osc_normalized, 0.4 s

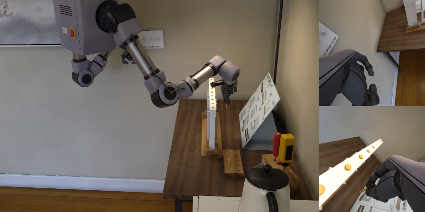R 532 -338 220, 21 -2 -98, 56 82 11, 0, tips 14 39 125, 21 53 126, 5 44 65, -12 42 58, -27 39 53. L 370 286 306, -12 5 -99, -99 0 12, 9, tips 15 -29 108, 22 -63 109, 5 -43 74, -11 -40 66, -27 -37 60. Base. Camera -661 -1457 853, 54 76 -37, 81 -59 -3

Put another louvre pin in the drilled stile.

[0.250, 0.540, 0.352, 0.000, -0.025, 0.354, 1.00, 0.000, 0.000, 0.000, 0.000, 0.000, 0.000, 0.000, 0.000, 0.000, 0.000, 0.000, 0.000, 0.000, 0.000, 0.000, 0.000, 0.000, 0.000, 0.000, 0.000, 0.000, 0.81, 0.000, 0.000, 0.000, 0.000, 0.000, 0.000, 0.000, 0.000, 0.000, 0.000, 0.000, 0.000, 0.000, 0.000, 0.000, 0.000, 0.000, 0.000]
